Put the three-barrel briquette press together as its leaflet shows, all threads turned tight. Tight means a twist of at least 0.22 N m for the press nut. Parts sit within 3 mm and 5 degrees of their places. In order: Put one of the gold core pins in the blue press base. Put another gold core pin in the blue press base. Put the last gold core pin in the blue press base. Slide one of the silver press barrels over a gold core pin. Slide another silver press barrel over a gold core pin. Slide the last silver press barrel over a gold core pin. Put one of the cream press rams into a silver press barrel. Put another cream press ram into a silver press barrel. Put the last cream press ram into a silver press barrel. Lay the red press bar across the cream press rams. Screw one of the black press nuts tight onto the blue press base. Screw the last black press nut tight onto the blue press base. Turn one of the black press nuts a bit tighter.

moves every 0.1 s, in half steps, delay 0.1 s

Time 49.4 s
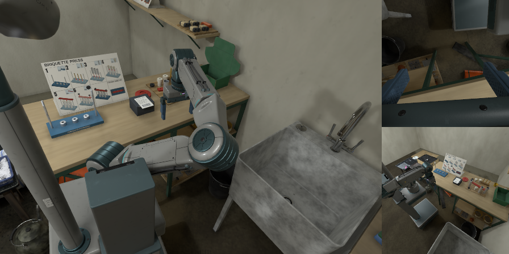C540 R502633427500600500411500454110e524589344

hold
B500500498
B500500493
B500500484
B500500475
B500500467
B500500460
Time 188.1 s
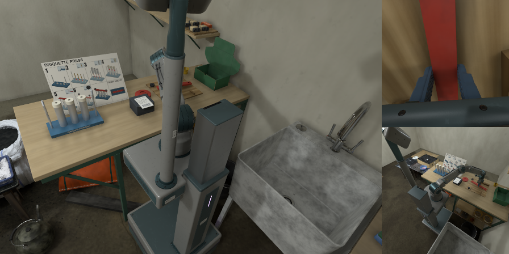C540 R493704611515599508454500589034e474621524

R425432435500498500500
R418442428500498500500
R415450428500498500500
R415452428500496500500
R415454428
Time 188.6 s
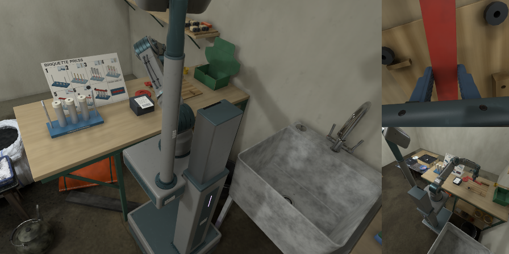C540 R473690594515598508453500588034e458602509

R415454428500496500500
R413456429
R412458427498496501500
R412458427
R414458426500496500500
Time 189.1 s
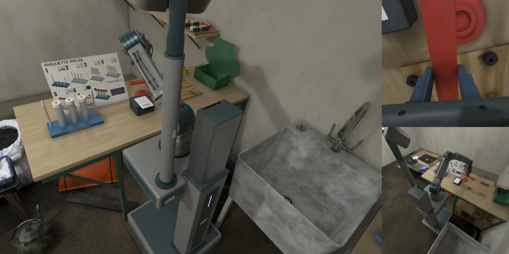C540 R451680575515599509450500586034e447589491

R415458428
R414458426500496500500e472476429
R414458426500496500500
R416462425500496500500
R416462425500496500500
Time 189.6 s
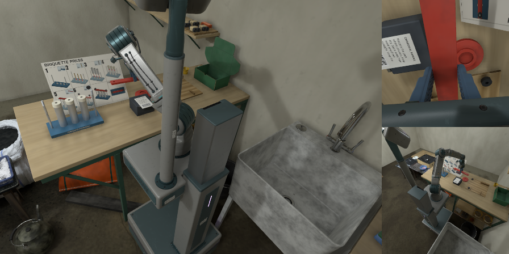C540 R429671556515598510447500585034e440582472

R416464425498496501500
R414464423500496503500
R416468422500496500500
R418470421500496500500
R417472419500496500500
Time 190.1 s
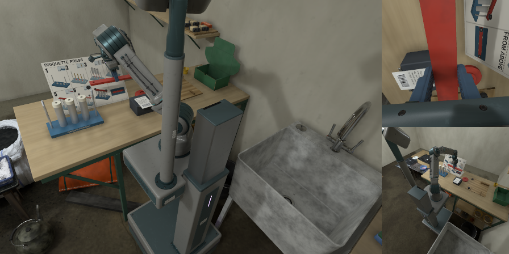C540 R407663537515598510445500583034e436578457

R417474419
R418476418500496500500e481508452
R418480418
R418482418498496501500
R419486415
